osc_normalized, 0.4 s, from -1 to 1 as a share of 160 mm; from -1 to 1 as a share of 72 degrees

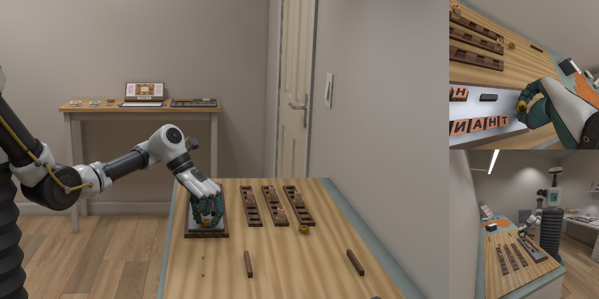R 513 -329 50, 0 0 -100, 17 -99 0, 20, tips 12 28 124, 25 63 125, 7 64 125, -10 42 56, -22 42 51. Base. Camera -386 -1061 546, 77 58 -26, 60 -80 1

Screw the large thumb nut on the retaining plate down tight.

[-0.002, 0.000, 0.002, 0.000, 0.000, 0.000, 0.26, 0.017, -0.053, 0.003, -0.004, 0.066, 0.002, 0.002, 0.051, 0.002, -0.001, -0.006, 0.013, -0.002, -0.006, 0.019, 0.000, 0.000, 0.000]
